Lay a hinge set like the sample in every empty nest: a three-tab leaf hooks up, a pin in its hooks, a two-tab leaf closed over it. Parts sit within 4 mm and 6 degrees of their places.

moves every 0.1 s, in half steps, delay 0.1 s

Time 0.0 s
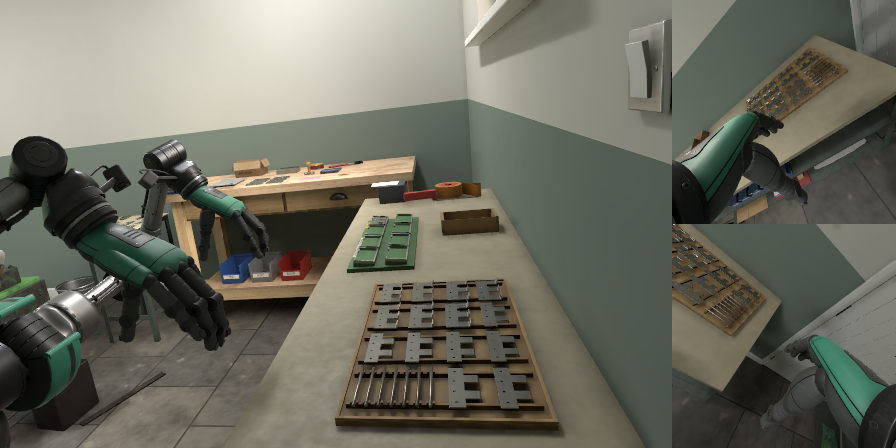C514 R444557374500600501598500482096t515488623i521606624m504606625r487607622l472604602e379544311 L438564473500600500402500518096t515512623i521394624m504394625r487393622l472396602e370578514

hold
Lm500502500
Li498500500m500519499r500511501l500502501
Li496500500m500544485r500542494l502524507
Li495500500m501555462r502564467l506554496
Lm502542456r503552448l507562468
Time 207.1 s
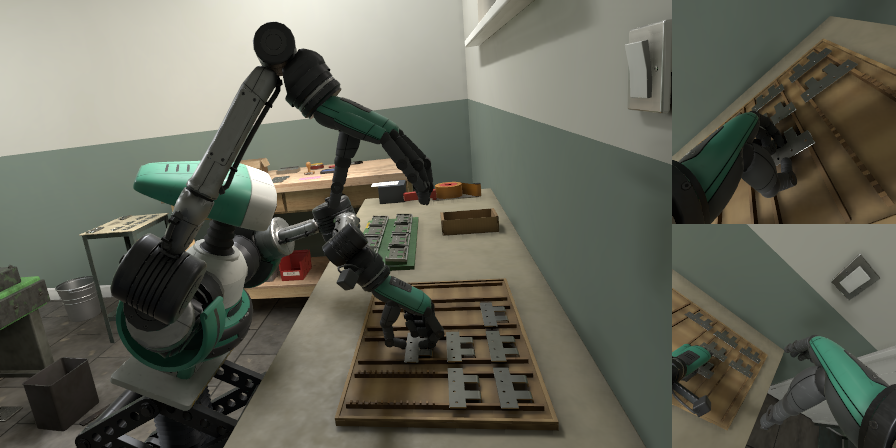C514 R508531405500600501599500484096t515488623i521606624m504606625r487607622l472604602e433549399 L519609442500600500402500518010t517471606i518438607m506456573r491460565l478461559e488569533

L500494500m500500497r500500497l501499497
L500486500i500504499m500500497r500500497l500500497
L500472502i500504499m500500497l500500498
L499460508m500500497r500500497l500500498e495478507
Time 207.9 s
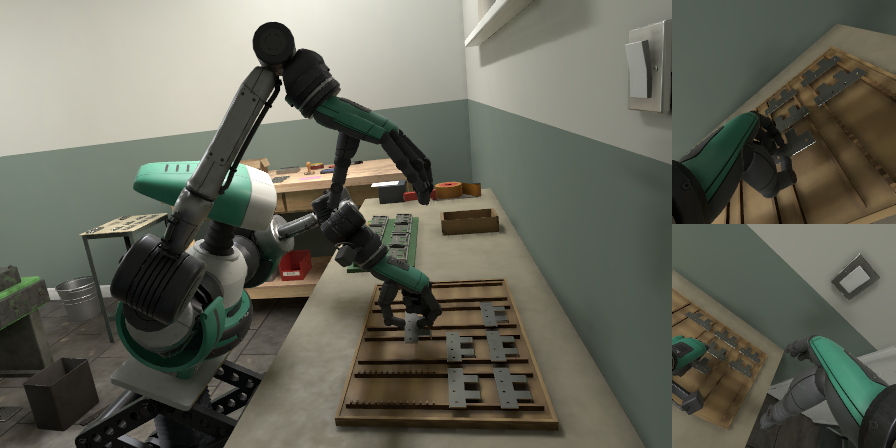C514 R508531405500600501599500484096t515488623i521606624m504606625r487607622l472604602e433549399 L519599448500600500402500518008t518470606i518437608m506456566r491460559l479460553e489564538

L512492608t499498499m500499499r500499499l500499499
L512498610500500500500
L512500610e508508612
L512498612r500499499e498506609
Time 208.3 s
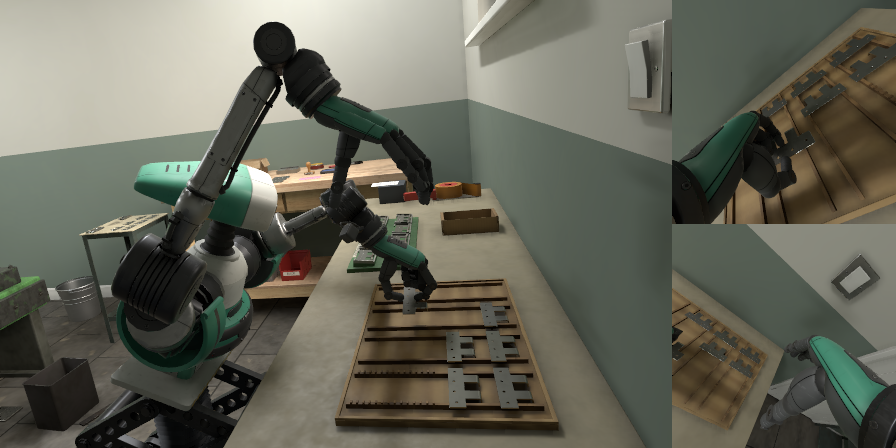C514 R508531405500600501599500484096t515488623i521606624m504606625r487607622l472604602e433549399 L522597470501600499402501518009t518470606i518437608m506456564r490459558l478459552e493564560

L512498610500500502500e490510608
L510500610
L512500610500498500500
L512498610500498500500
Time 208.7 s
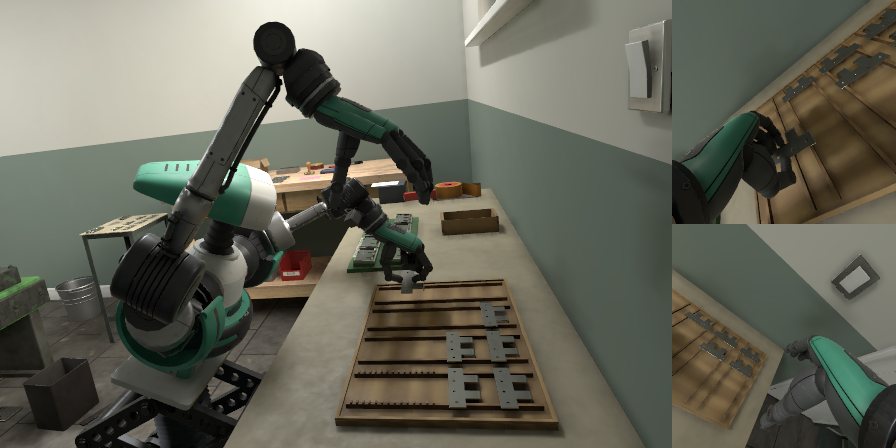C514 R508531405500600501599500484096t515488623i521606624m504606625r487607622l472604602e433549399 L524597493500600498402501518009t517470607i518437608m506455564r490458557l478459552e491567583

L512498608e461522598
L512498608498500502500e451520595
L512498608e446526590
L512498608e443526579
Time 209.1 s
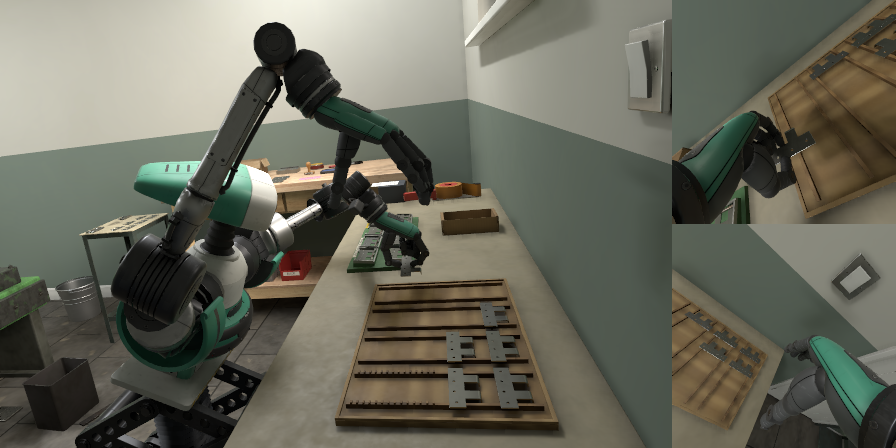C514 R508532405500600501599500484096t515488623i521606624m504606625r487607622l472604602e433549399 L527597520500600496401501517009t517470607i518437608m506455564r490458557l478459552e480573608

L512498608500498500500e438524573
L512498608498498500500e433526568
L512498608e430526561
L512498610e431524554
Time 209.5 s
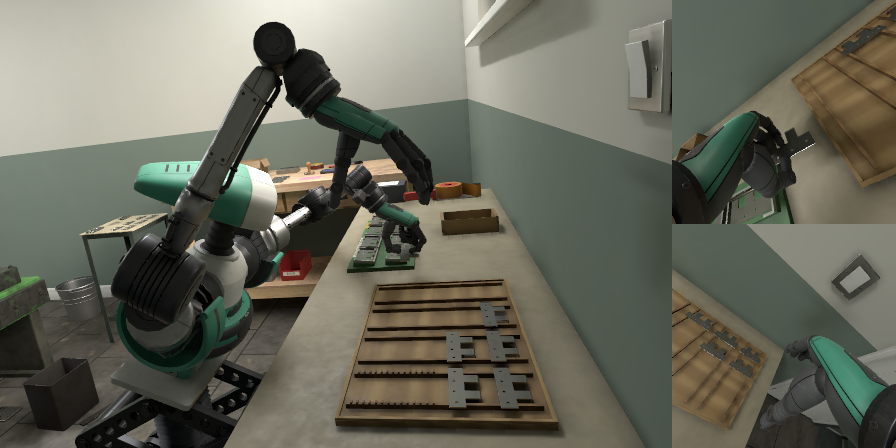C514 R508531405500600501599500484096t515488623i521606624m504606625r487607622l472604602e433549399 L529597540500600495401501516009t517470607i518437608m506455564r490458557l478459552e470577620

L514498609498500500500
L514498609498498500500
L512498608
L512498608
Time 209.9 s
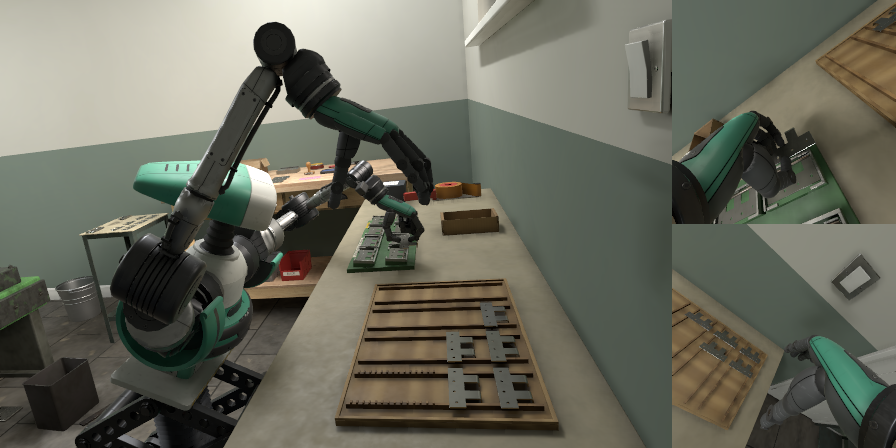C514 R508531405500600501599500484096t515488623i521606624m504606625r487607622l472604602e433549399 L531597563500600494401501516009t517470607i518437608m506455564r490458557l478459552e455583630

L512498608498500500500
L514498609
L514498609498498498500
L514498609
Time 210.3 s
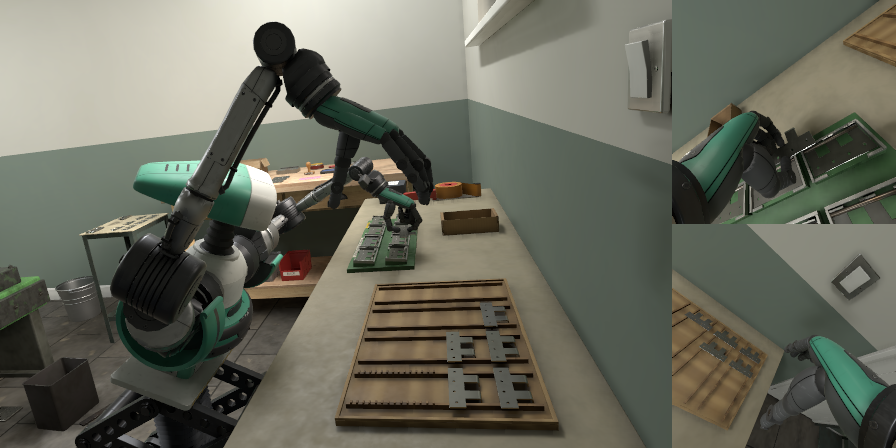C514 R508531405500600501599500484096t515488623i521606624m504606625r487607622l472604602e433549399 L534597587500600493401501516009t517470607i518437608m506455564r490458557l478459552e444586634

L512498610
L512498608
L511502598500498500500
L509506584
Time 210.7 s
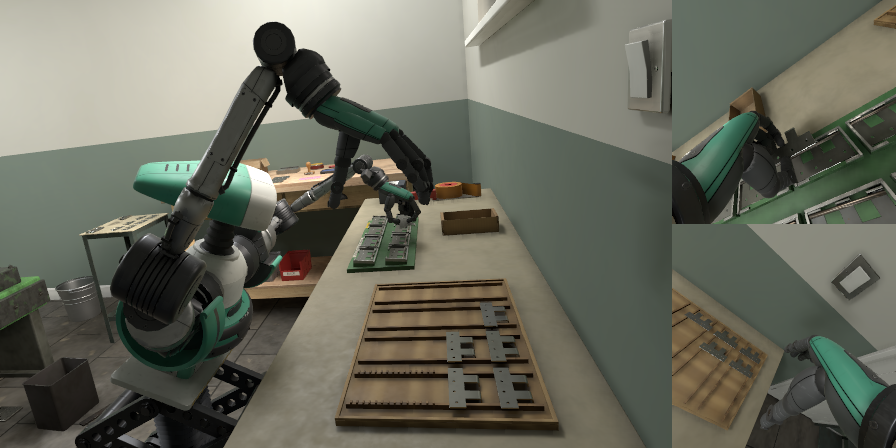C514 R508531405500600501599500484096t515488623i521606624m504606625r487607622l472604602e433549399 L536597613501600492401502515009t517470607i518437608m506455564r490458557l478459552e438587635

L508512566
L505514551498500500500
L504512533
L501510520
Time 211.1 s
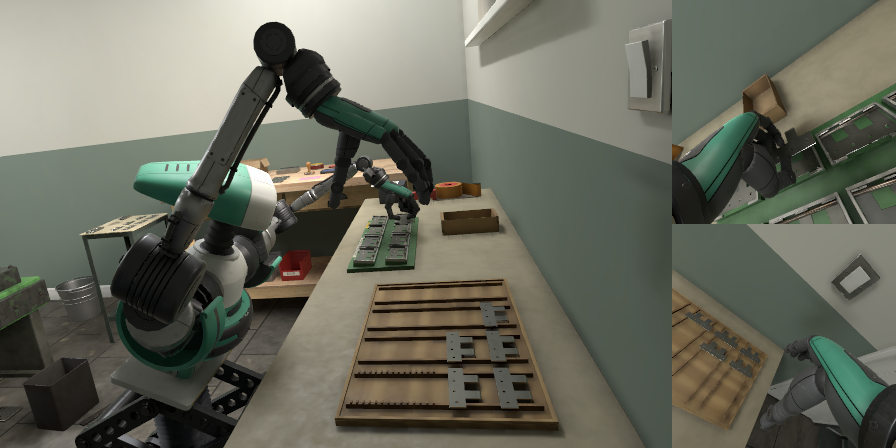C514 R508531405500600501599500484096t515488623i521606624m504606625r487607622l472604602e433549399 L538599625501600491401502515009t517470607i518437608m506455564r490458557l478459552e437587635

L501504510
hold
hold
hold
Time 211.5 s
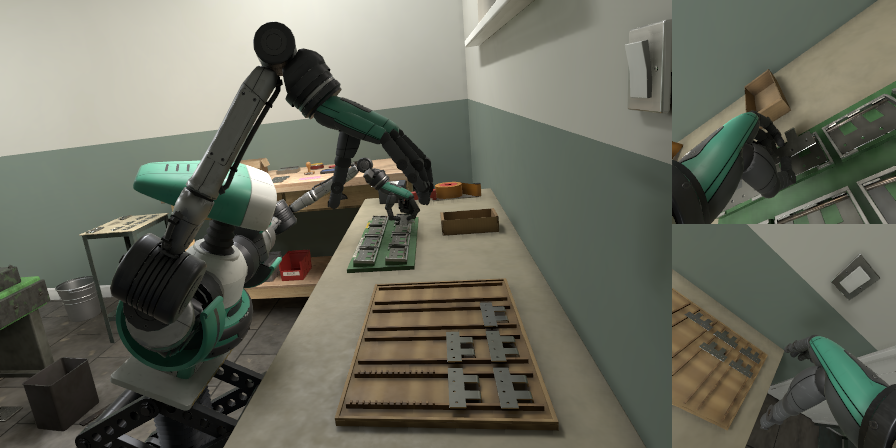C514 R508531405500600501599500484096t515488623i521606624m504606625r487607622l472604602e433549399 L538601628501600490401502515009t517470607i518437608m506455564r490458557l478459552e437587635

hold
hold
L500498498
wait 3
L488502500498502498500
L477506503496504498500
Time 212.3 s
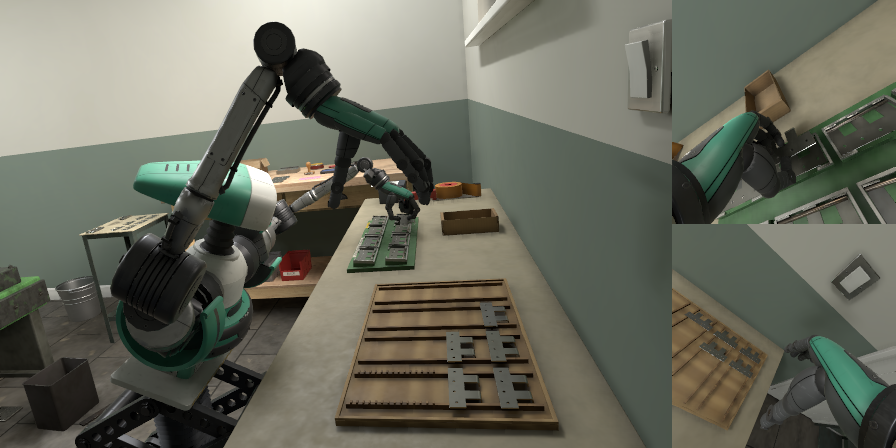C514 R508531405500600501599500484096t515488623i521606624m504606625r487607622l472604602e433549399 L537601628501600490401503515009t517470607i518437608m506455564r490458557l478459552e436587636

L477510505496504498500
L483512504496502498500
L490514501
L496514501
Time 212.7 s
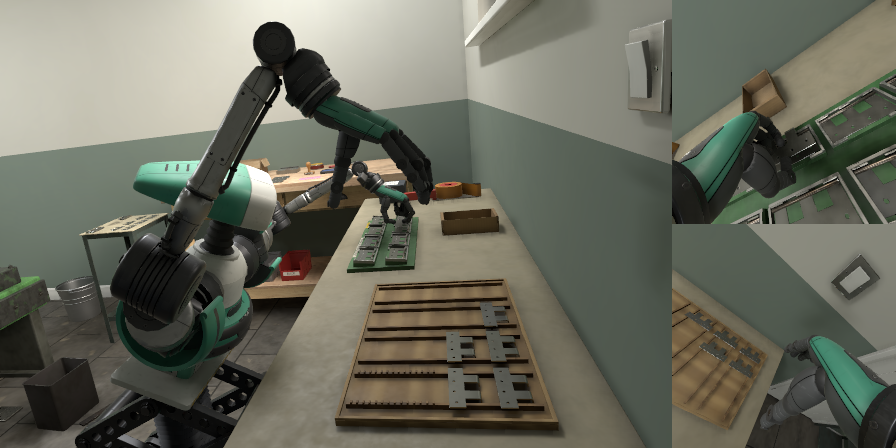C514 R508531405500600501599500484096t515488623i521606624m504606625r487607622l472604602e433549399 L534603628503599488402505517009t517470607i518437608m506455564r490458557l478459552e431588636

L498512500
L498510500
hold
hold
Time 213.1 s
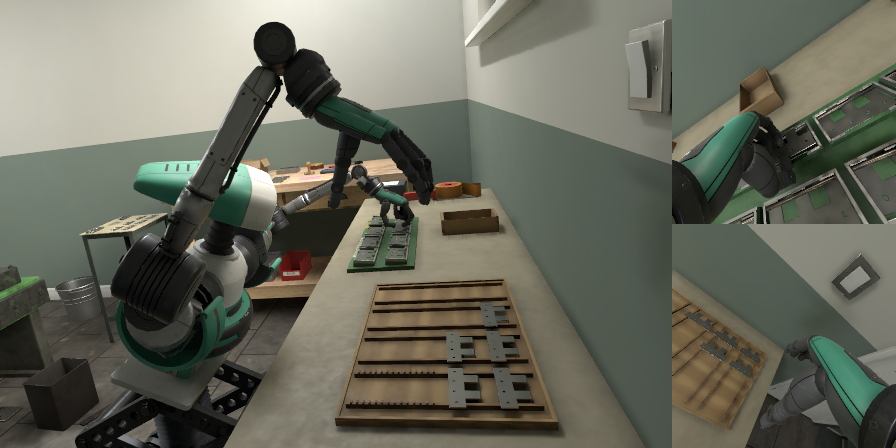C514 R508531405500600501599500484096t515488623i521606624m504606625r487607622l472604602e433549399 L533606628503599488402505517009t517470607i518437608m506455564r490458557l478459552e430588636

hold
Lt500499499i501503498
Lt500499500i500501500
Lt500501500i500499500
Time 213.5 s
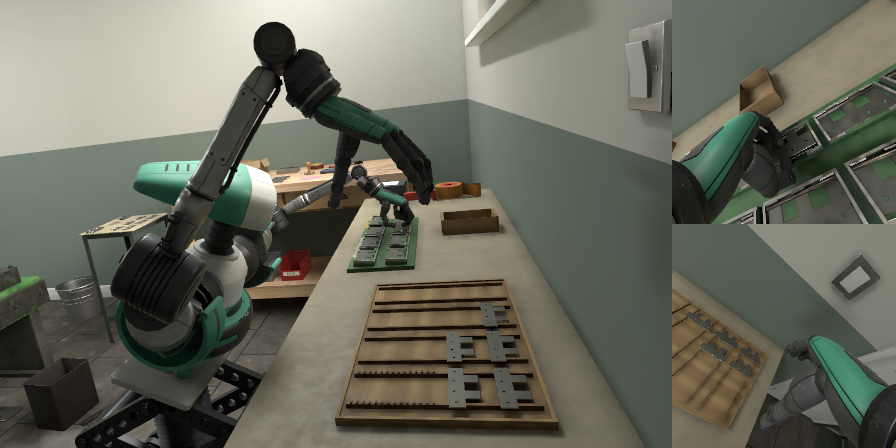C514 R508531405500600501599500484096t515488623i521606624m504606625r487607622l472604602e433549399 L533606628503599488402505517009t517470607i518437608m506455564r490458557l478459552e430588636

Lt500502500i500498500
Lt500503500i500497500
Lt500503500i500497500
Lt500503500i499496500m500501504r500500502l500502502
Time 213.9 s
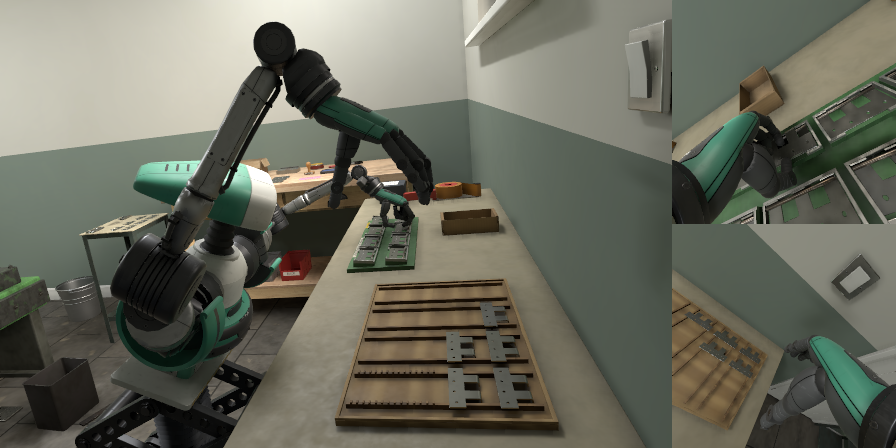C514 R508531405500600501599500484096t515488623i521606624m504606625r487607622l472604602e433549399 L533606628503599488402505517013t517473607i518434608m506455564r490458557l478459552e430588636

L500500500m500501507r500503503l501503503
Lm500501507r500501506l500501505
Lm500500506r500500504l500500504
L498500500r500500503l500500503
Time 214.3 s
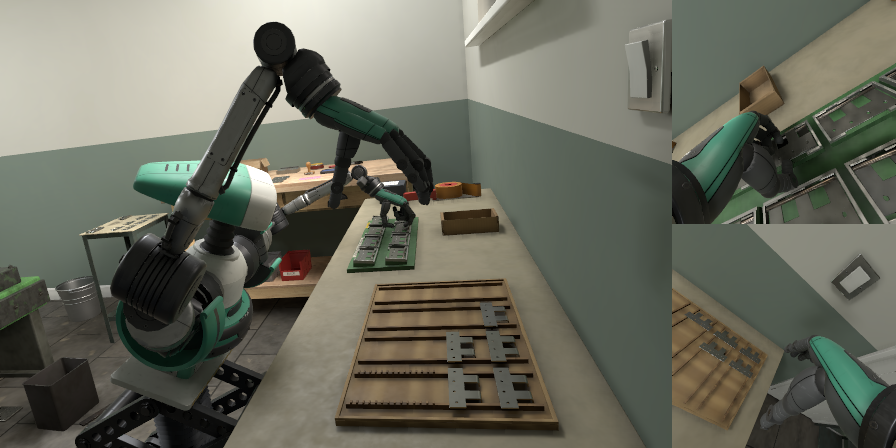C514 R508531405500600501599500484096t515488623i521606624m504606625r487607622l472604602e433549399 L533606628503599488402505517016t517475607i517431608m506457572r490460562l478461556e430588636

L496502501r500500502
L492506503m500500501r500500502l501500502
L492504503r500500502
L492500501r500500502
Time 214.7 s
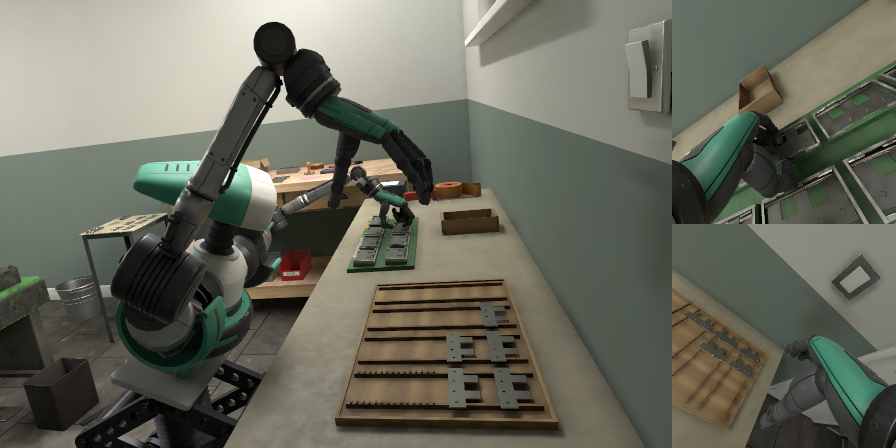C514 R508531405500600501599500484096t515488623i521606624m504606625r487607622l472604602e433549399 L532607629503599488402505517016t517475607i517431608m506457574r490460565l479461559e429588636

hold
L498494500
L500488500
L500482498
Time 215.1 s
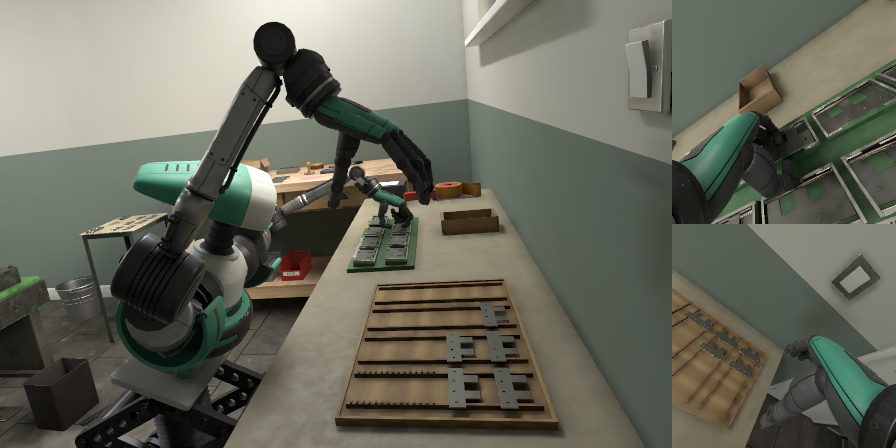C514 R508531405500600501599500484096t515488623i521606624m504606625r487607622l472604602e433549399 L532606629503599488402505517016t517475607i517431608m506457574r490460566l479461559e428588636

L501472494
L502464484
L505464462
L508472437
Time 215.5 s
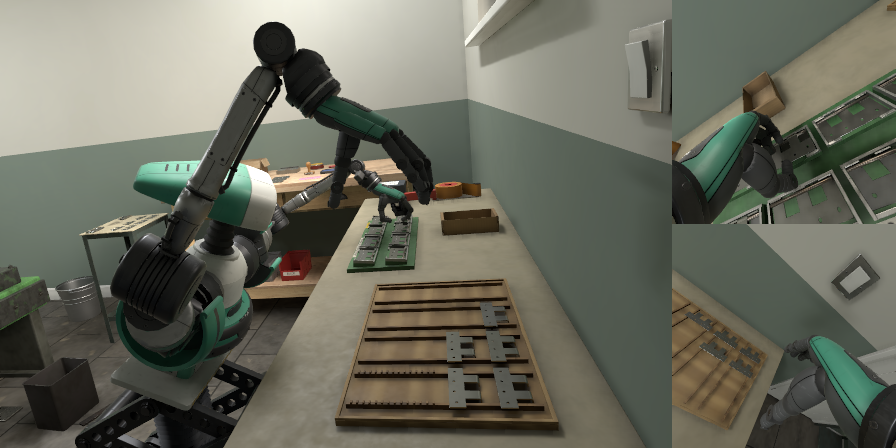C514 R508531405500600501599500484096t515488623i521606624m504606625r487607622l472604602e433549399 L532599625503599488402505517016t517475607i517431608m506457574r490460566l479461559e431587636

L514484411502500500500
L514492395
L514496389502502500500
L514500389
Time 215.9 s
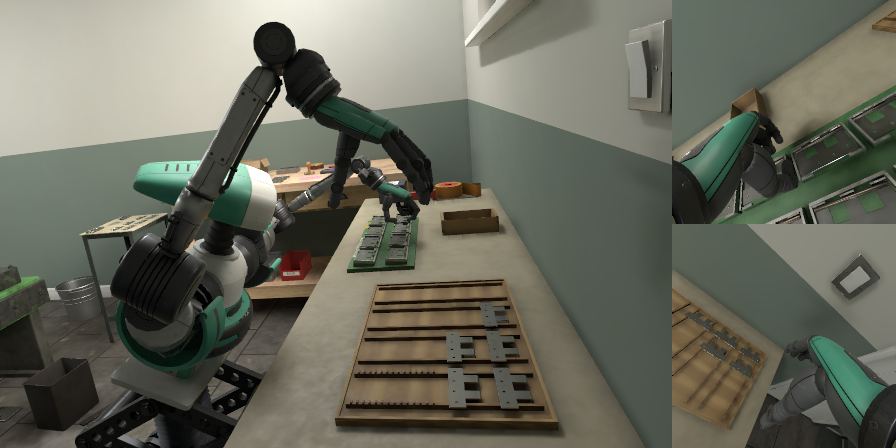C514 R508531405500600501599500484096t515488623i521606624m504606625r487607622l472604602e433549399 L536597604502599489402504517016t517475607i517431608m506457574r490460566l479461559e438586635

L514500389502500500500
L514500389
L516500389
L516500389502500500500e568488475
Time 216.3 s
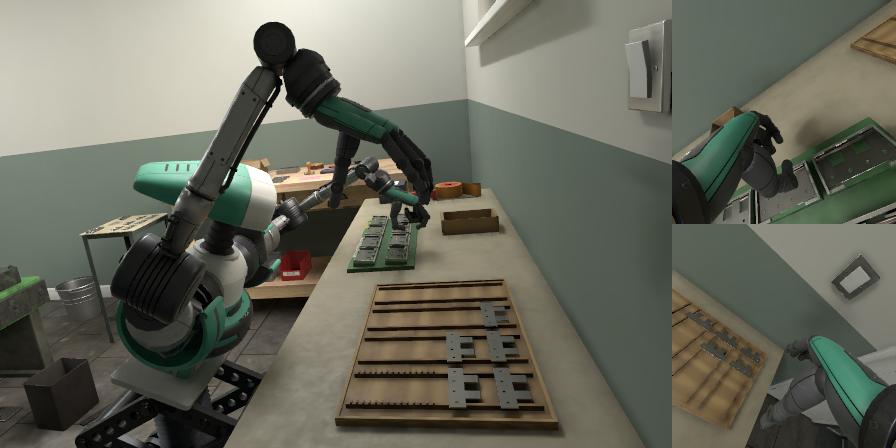C514 R508531405500600501599500484096t515488623i521606624m504606625r487607622l472604602e433549399 L539597583502600490402504517016t517475607i517431608m506457574r490460566l479461559e447586633

L514500391
L514498391502502500500
L514502391
L516500389502500500500e571484449
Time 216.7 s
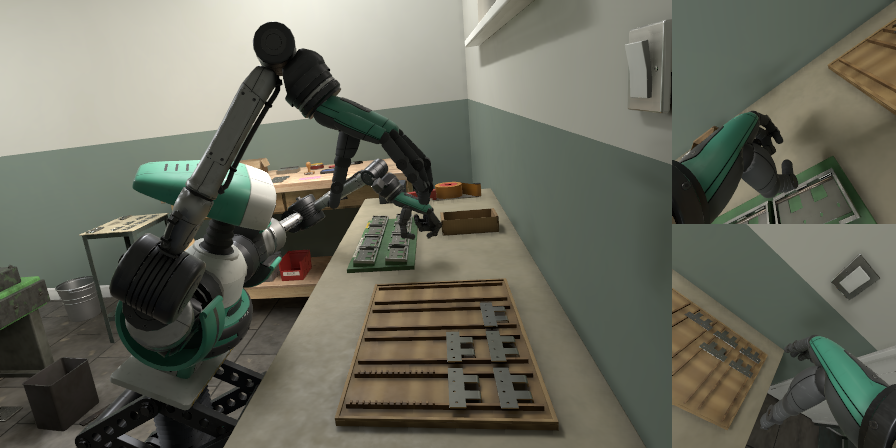C514 R508531405500600501599500484096t515488623i521606624m504606625r487607622l472604602e433549399 L543597560502600492402503518016t517475607i517431608m506457574r490460566l479461559e461584626

L516500391
L516498391504500499500
L514500391
L514500389502500500500
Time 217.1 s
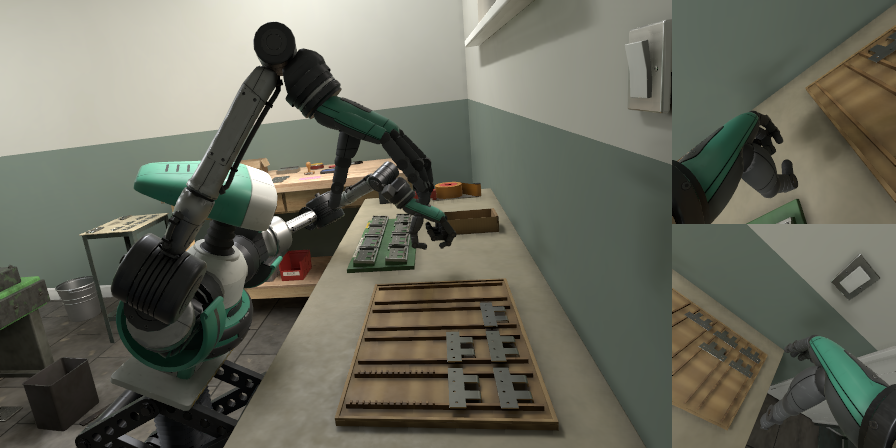C514 R508531405500600501599500484096t515488623i521606624m504606625r487607622l472604602e433549399 L547597534501600495402502518016t517475607i517431608m506457574r490460566l479461559e481580609

L514500389502500500500e553480416
L516500389
L516498391502500500500
L516500391502500500500
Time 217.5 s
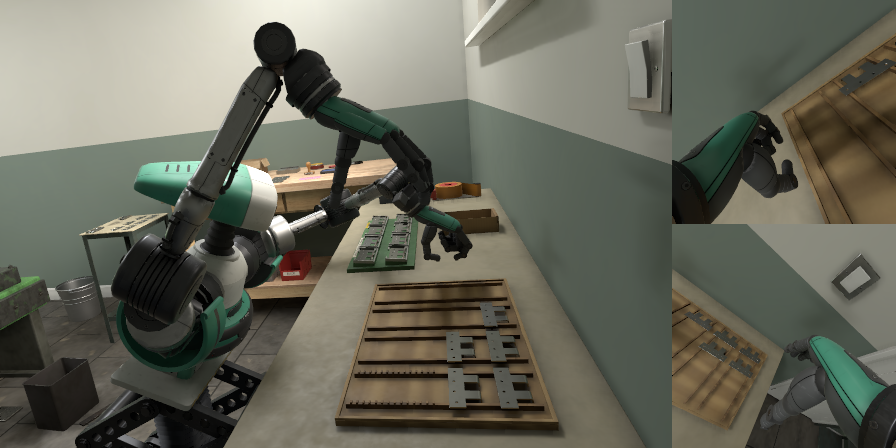C514 R508531405500600501599500484096t515488623i521606624m504606625r487607622l472604602e433549399 L551597510500600496402501518016t517475607i517431608m506457574r490460566l479461559e491576590

L514500391502500498500e525482400
L514500391e517482397
L516498389500500498500e510486390
L516502393502500500500e502494387
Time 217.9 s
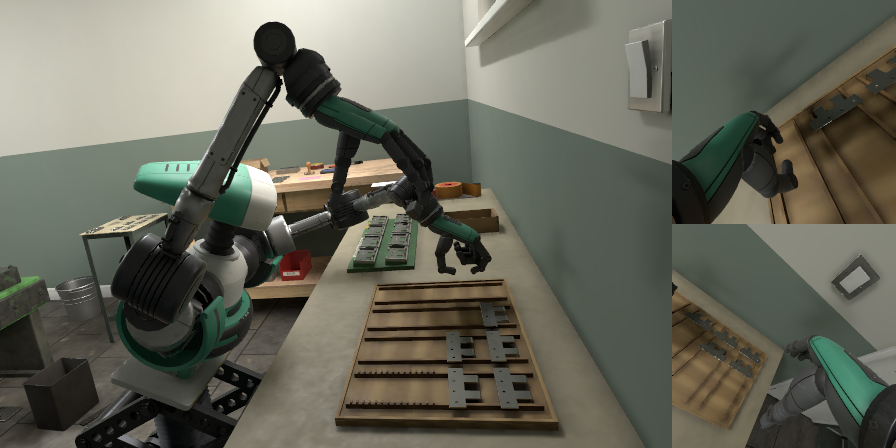C514 R508531405500600501599500484096t515488623i521606624m504606625r487607622l472604602e433549399 L554597490500600498402501518016t517475607i517431608m506457574r490460566l479461559e495573574

L514510405e495496399
L512518421500500498500
L509522443500500498500
L507526459
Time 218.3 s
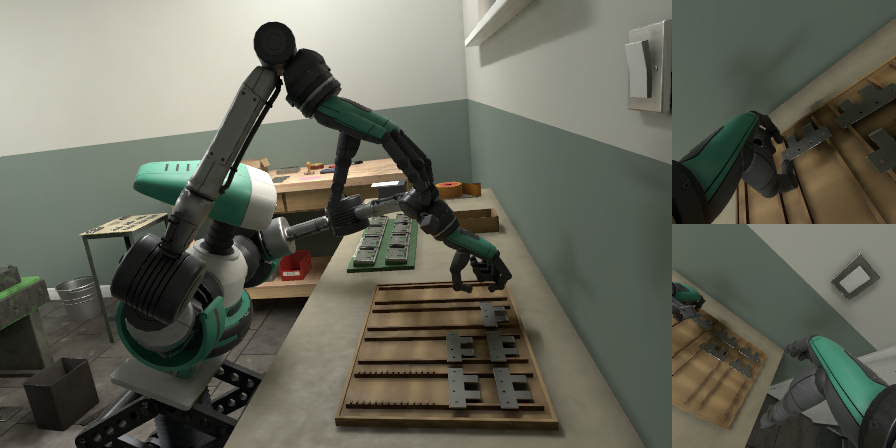C514 R508531405500600501599500484096t515488623i521606624m504606625r487607622l472604602e433549399 L557600471500600500402500518016t517475607i517431608m506457574r490460566l479461559e495572551

L505522474500500498500
L502514486
L501504494
L500500498500500500500
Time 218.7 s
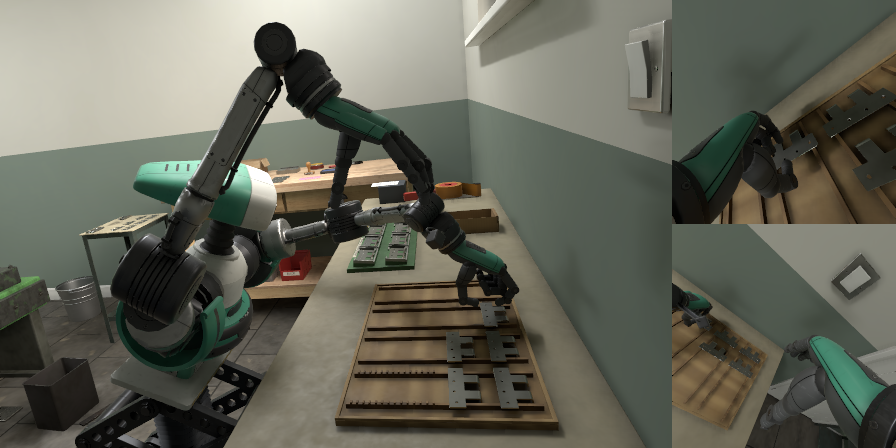C514 R508531405500600501599500484096t515488623i521606624m504606625r487607622l472604602e433549399 L558604466500600500402500518016t517475607i517431608m506457574r490460566l479461559e494574544

hold
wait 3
L500498502
hold
L500498502
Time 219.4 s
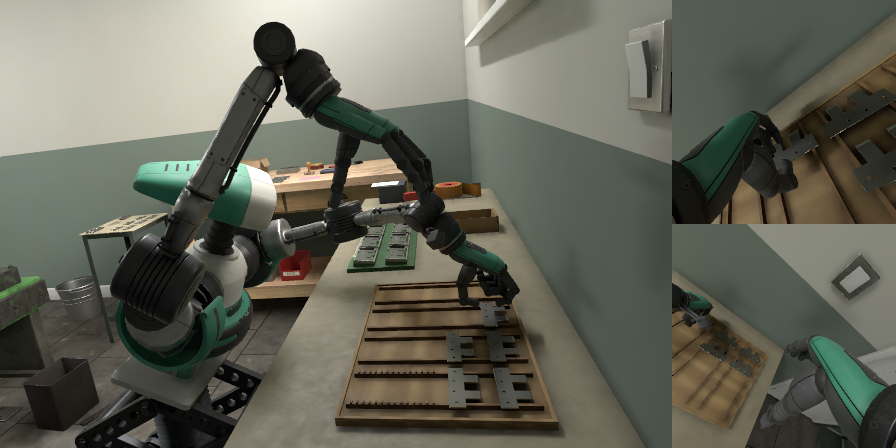C514 R508531405500600501599500484096t515488623i521606624m504606625r487607622l472604602e433549399 L558604466500600500402500518016t517475607i517431608m506457574r490460566l479461559e494574544

hold
hold
L500512502500502500500
L502522502
L502524502
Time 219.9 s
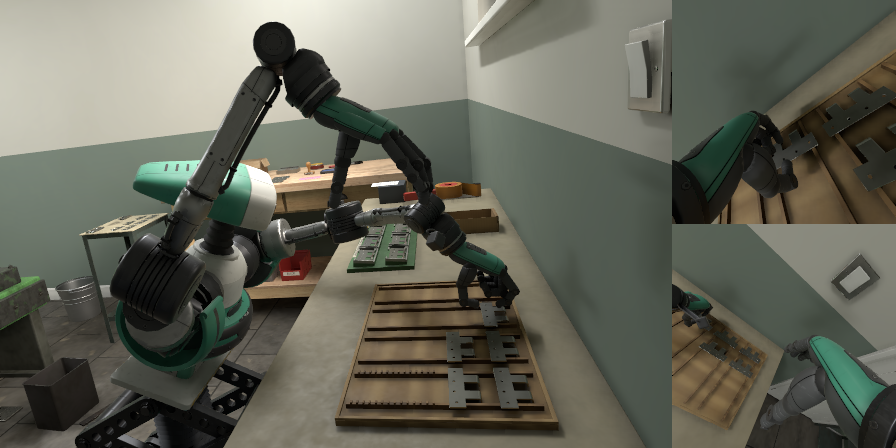C514 R508531405500600501599500484096t515488623i521606624m504606625r487607622l472604602e433549399 L558606466500600500402500518016t517475607i517431608m506457574r490460566l479461559e494576545

L500516502
L500510500
L500506500
L498504500
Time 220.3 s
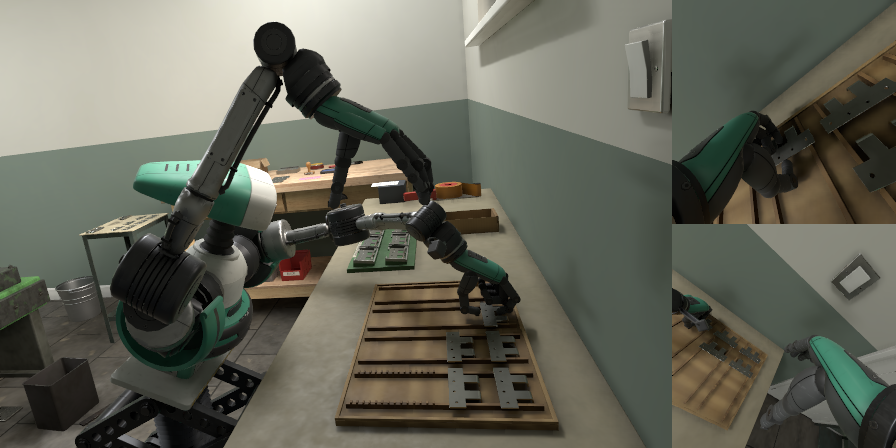C514 R508531405500600501599500484096t515488623i521606624m504606625r487607622l472604602e433549399 L558609466500600500402500518016t517475607i517431608m506457574r490460566l479461559e495577545

hold
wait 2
Lt500495500i501506500
hold
Li501506500
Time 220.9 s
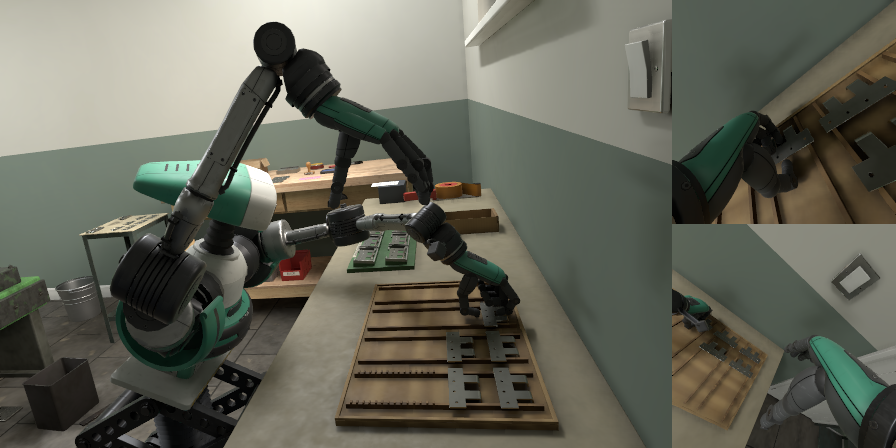C514 R508531405500600501599500484096t515488623i521606624m504606625r487607622l472604602e433549399 L558609466500600500402500518012t517473607i517434608m506457574r490460566l479461559e495577546

Lt500499500
Lt500501499i500503498r500500499
Lt500499498i500504497m500500497r500500497l500500498
L500496500t500498498
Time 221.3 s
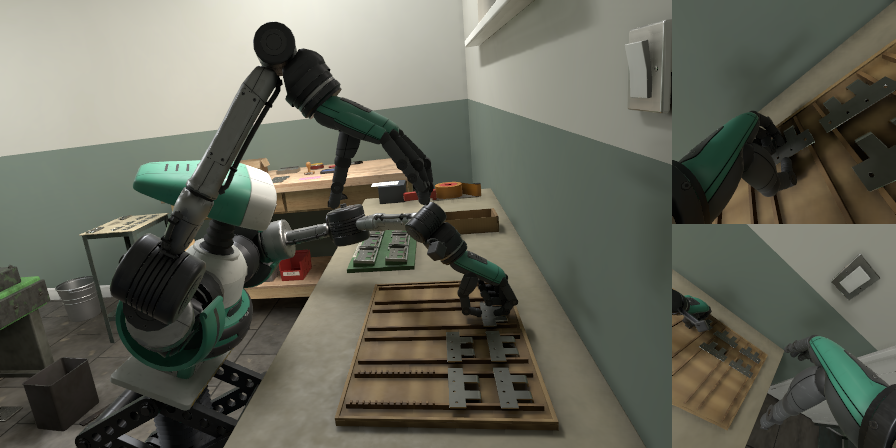C514 R508531405500600501599500484096t515488623i521606624m504606625r487607622l472604602e433549399 L558609466500600500402500518010t517472607i518437608m506457574r490460566l479461559e495577546

L500490500t501496499i501504499m500500497r500500497l501500497
L498480502m500500497r500500497
L498468504m500500497l501500498
L496458516t500497499m500500497r500500497l500500498
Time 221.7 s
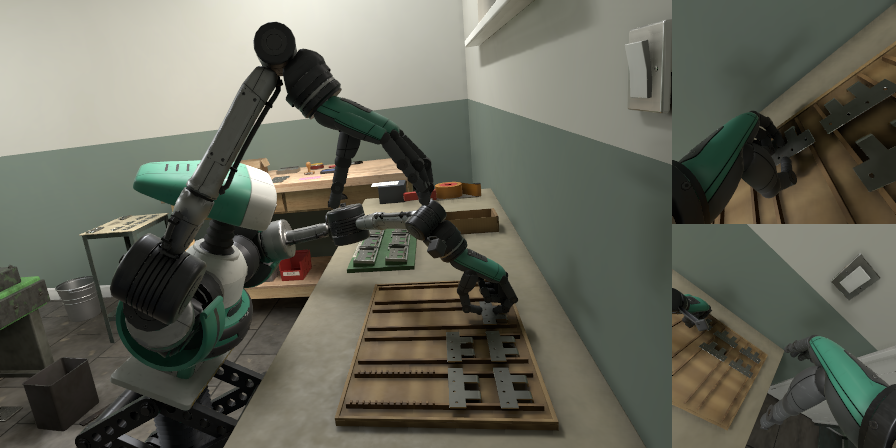C514 R508531405500600501599500484096t515488623i521606624m504606625r487607622l472604602e433549399 L558608466500600500402500518008t518471606i518438608m506456570r490460562l479461556e494576545

L491454535i500504498m500500497l500500498e504476533
L486460563e507476569
L479474586m500500497r499499498l500499498
L477484602
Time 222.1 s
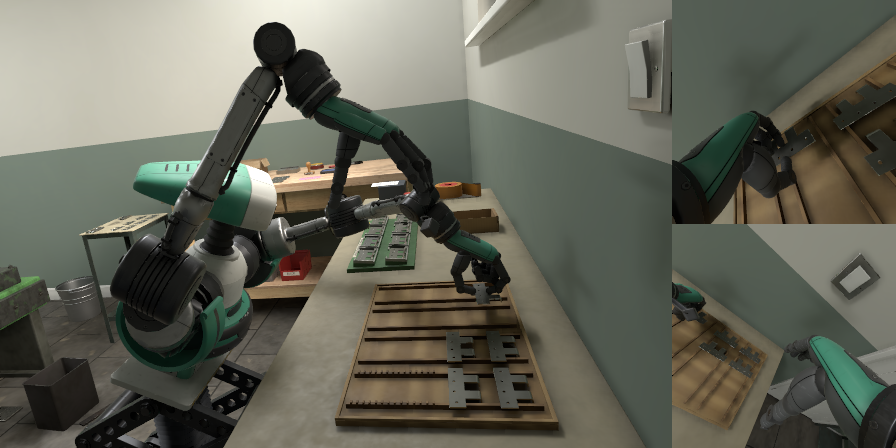C514 R508532405500600501599500484096t515488623i521606624m504606625r487607622l472604602e433549399 L556599473501600500402501518008t518470607i518438608m506456567r491460559l479461554e495572553

L474494606498500502500
L474500606
L474500608m500499500r500498499l500499499e482512609
L474498608500500500500e474510604
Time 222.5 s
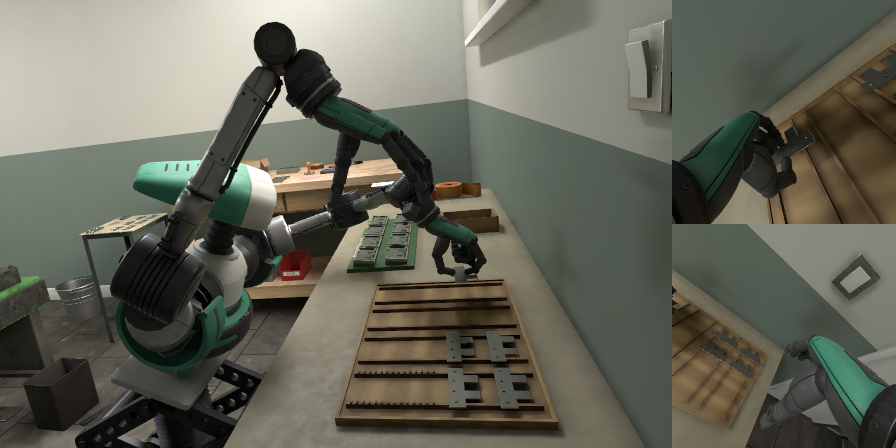C514 R508531405500600501599500484096t515488623i521606624m504606625r487607622l472604602e433549399 L551597495501600499402501518008t518470607i518438608m506456565r490459558l479460553e495574576

L474498606498500500500e467512601
L474500606498500502500e459514598
L474498606
L474498606500500502500
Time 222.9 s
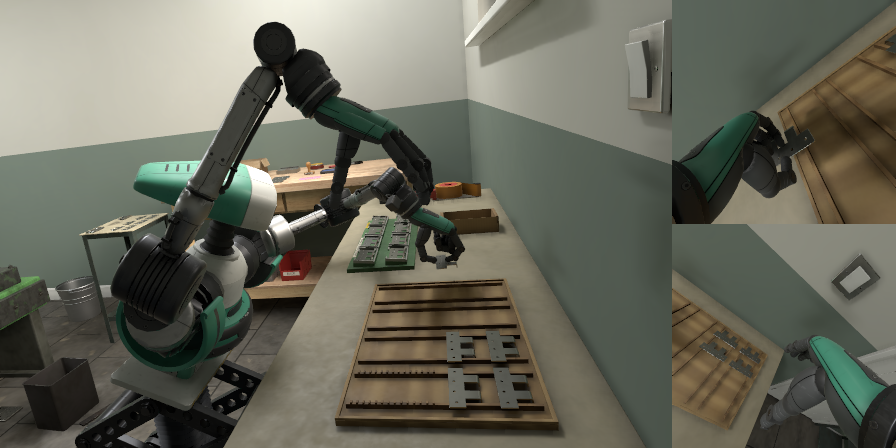C514 R508531405500600501599500484096t515488623i521606624m504606625r487607622l472604602e433549399 L546597517502600497402502518008t518470607i518438608m506456565r490457557l478459552e488576598

L474500606498500502500
L474500606
L474498606498500500500
L474498606498500500500
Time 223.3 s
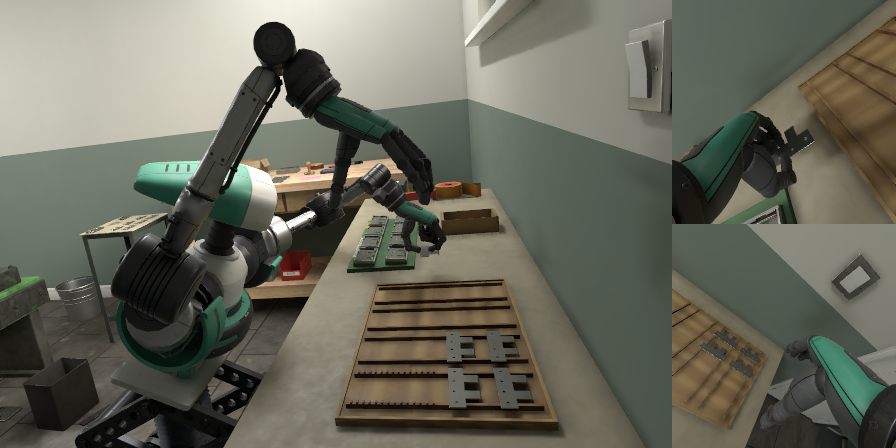C514 R508531405500600501599500484096t515488623i521606624m504606625r487607622l472604602e433549399 L540597539501600496402502518008t518470607i518438608m506456565r490457557l478459552e475581615

L476498606
L476498606498500502500
L476498604
L474498604498500500500
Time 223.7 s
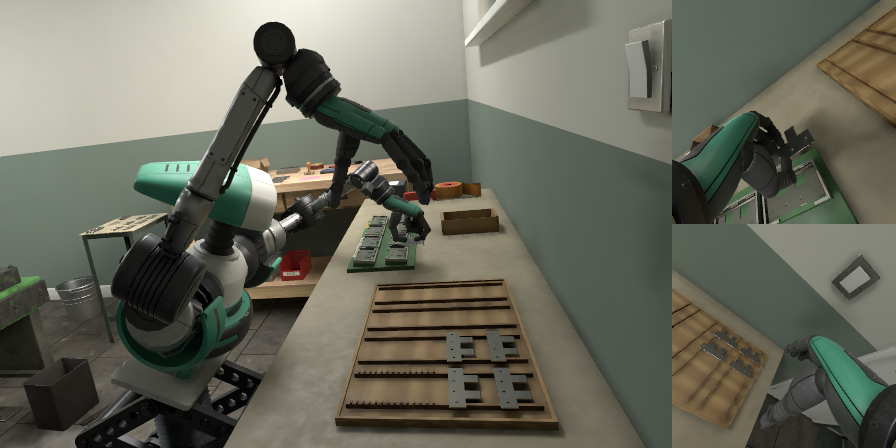C514 R508531405500600501599500484096t515488623i521606624m504606625r487607622l472604602e433549399 L534597564501600494402503518008t518470607i518438608m506456565r490457557l478459552e454585630

L474498604
L476498606498498500500
L476498606
L476498606498500500500e434512514
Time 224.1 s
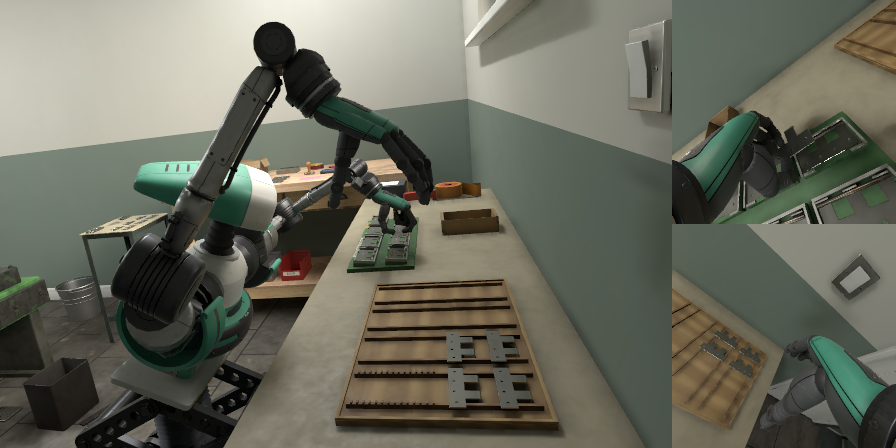C514 R508531405500600501599500484096t515488623i521606624m504606625r487607622l472604602e433549399 L528597587502600492402503517008t518470607i518438608m506456565r490457557l478459552e436586636

L476498604498500500500
L476498604
L476500606498500502500
L477502600
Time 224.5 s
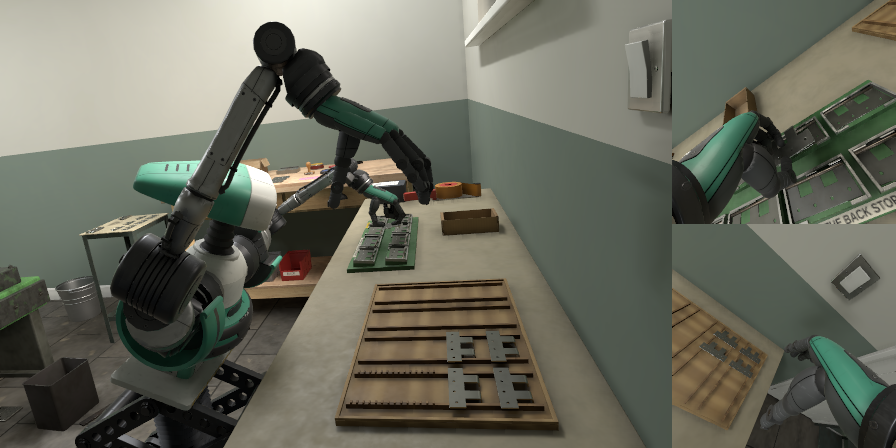C514 R508531405500600501599500484096t515488623i521606624m504606625r487607622l472604602e433549399 L523597606502600491402504517008t518470607i518438608m506456565r490457557l478459552e426588636

L479506588498498500500
L483510572
L487512557
L491512539500500500500
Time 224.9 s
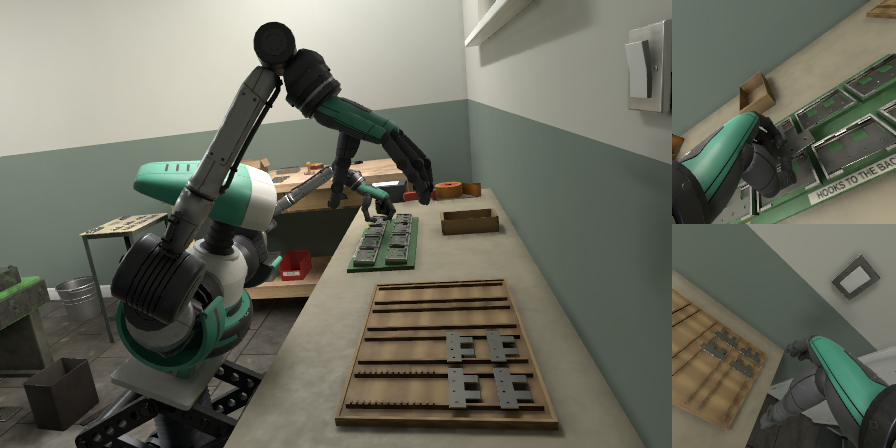C514 R508531405500600501599500484096t515488623i521606624m504606625r487607622l472604602e433549399 L518599626502599489402504517008t518470607i518438608m506456565r490457557l478459552e418589636

L495510526e496508499
L496506514
L499502506500500500500
hold
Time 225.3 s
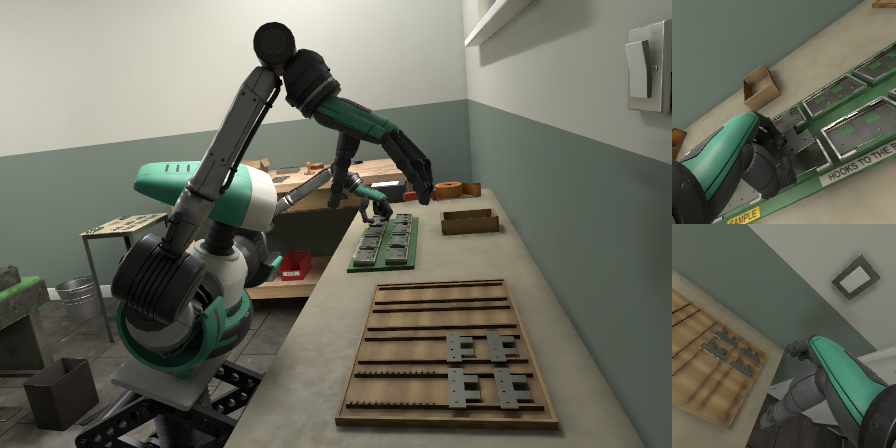C514 R508531405500600501599500484096t515488623i521606624m504606625r487607622l472604602e433549399 L517601631502599489402504517008t518470607i518438608m506456565r490457557l478459552e417591636

hold
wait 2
L498500498
hold
hold
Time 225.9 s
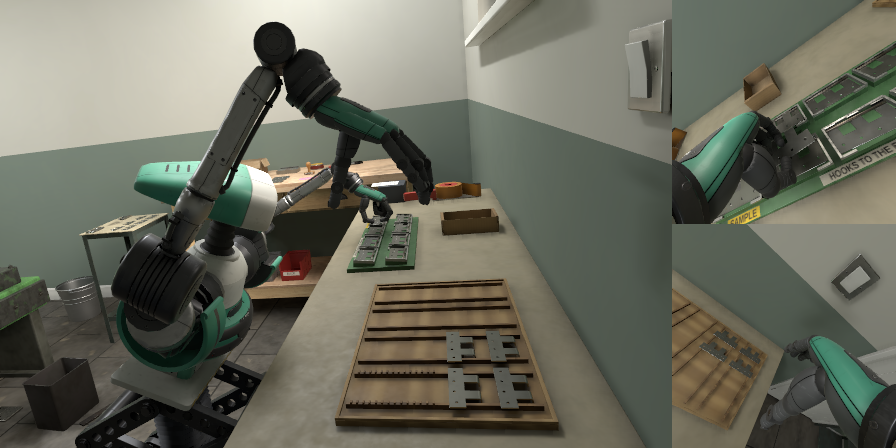C514 R508531405500600501599500484096t515488623i521606624m504606625r487607622l472604602e433549399 L517601631502599488402504517008t518470607i518438608m506456565r490457557l478459552e417591636

hold
L490502501510502499500
L480506501520502501500t499497498i501504499
L478508501520502501500
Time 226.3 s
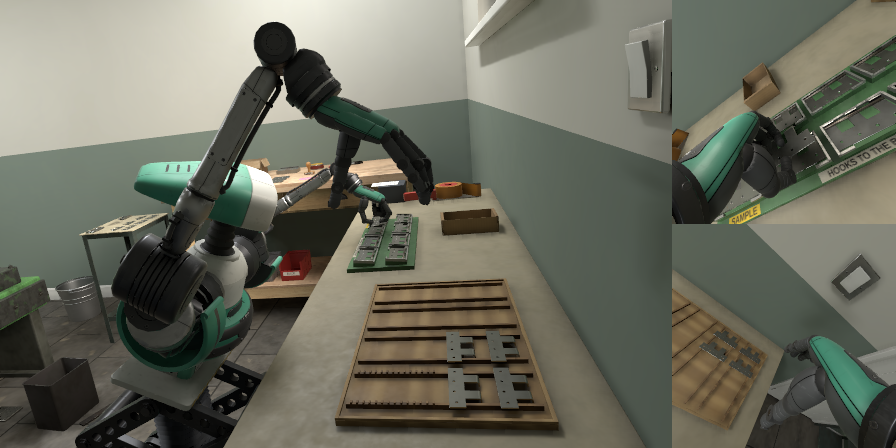C514 R508531405500600501599500484096t515488623i521606624m504606625r487607622l472604602e433549399 L515602632502600496402503518008t518470607i518438608m506456565r490457557l478459552e415591636

L484512502514502500500
L490514503508502501500
L496514499
L498512500
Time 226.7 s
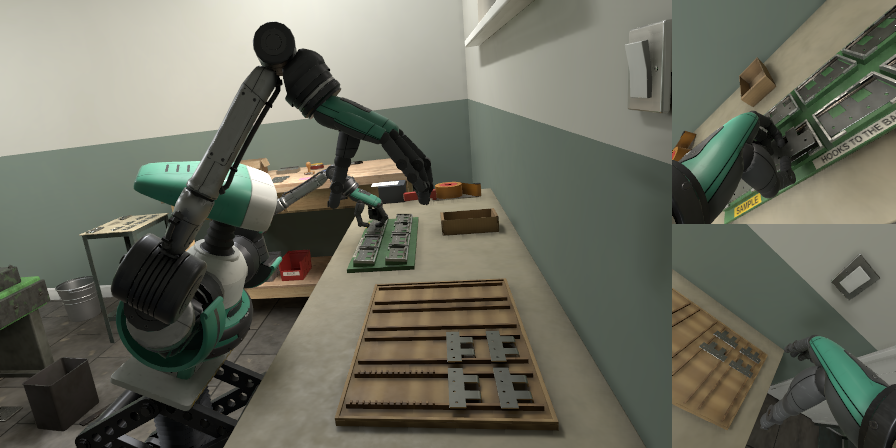C514 R508531405500600501599500484096t515488623i521606624m504606625r487607622l472604602e433549399 L513605632501600503402501519008t517469606i518437609m506456565r490457557l478459552e412591635

L498508500
hold
L500502500
L500502500
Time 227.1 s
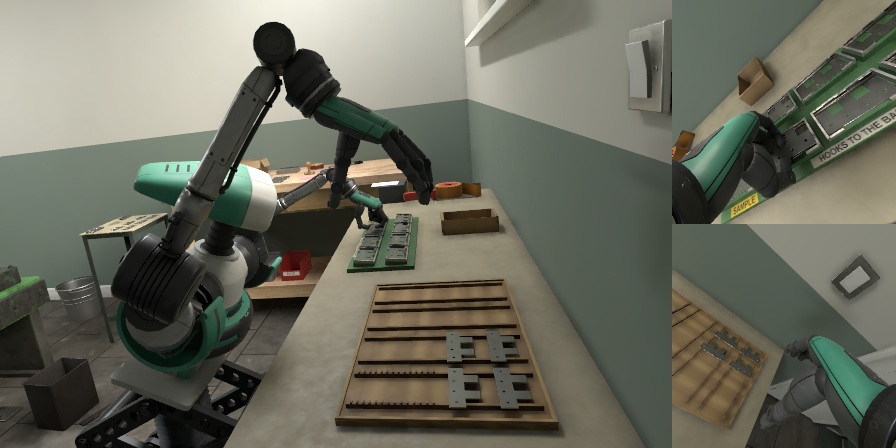C514 R508531405500600501599500484096t515488623i521606624m504606625r487607622l472604602e433549399 L512606632502600503402501519008t517470607i518438608m506456565r490457557l478459552e412591635

hold
Lt500498498i500503499
Lt500499499i500501500
Lt500501500i500499500
